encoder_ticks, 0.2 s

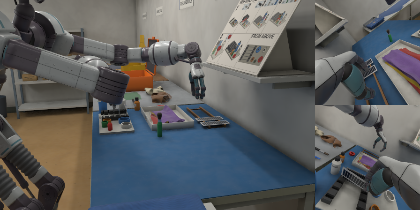R joints 99 -4 -100 127 23 -104 107, 380 303 105, 11 17 -98, 94 32 16, 0, tips 22 48 153, 30 67 154, 5 65 154. L joints 90 57 -56 72 106 -75 -64, 804 430 125, 2 -3 -100, -34 94 -3, 64, tips 22 -16 154, 30 -100 154, 6 -101 155. Torso joints 419. Base. Camera 847 -1097 455, -16 96 -25, 99 16 -2
3179,2003,910,3491,2311,863,3261,0,22,48,153,30,67,154,5,65,154,3076,2691,1416,2864,3258,1193,1324,64,22,-16,154,30,-100,154,6,-101,155,419,0,0,2048

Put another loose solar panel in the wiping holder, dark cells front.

3153,2010,909,3483,2285,868,3243,0,23,65,147,29,58,150,6,57,150,3078,2688,1413,2859,3254,1193,1328,65,22,-16,154,30,-101,154,6,-101,155,419,0,0,2048
